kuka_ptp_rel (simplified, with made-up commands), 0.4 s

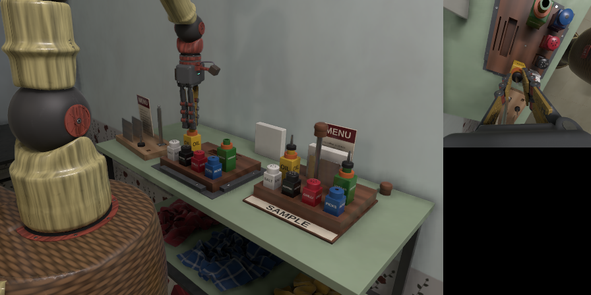R joints -9 3 31 99 0 46 -90, 527 83 142, 0 0 -100, -99 -16 0, 24. Torso joints 212. Base. Camera -282 -547 460, 78 50 -37, 54 -84 1

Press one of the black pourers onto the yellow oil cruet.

PTP_REL {A1 0.00, A2 -1.24, A3 -0.48, A4 0.56, A5 0.00, A6 0.98, A7 0.00}
GRIP(15.8)
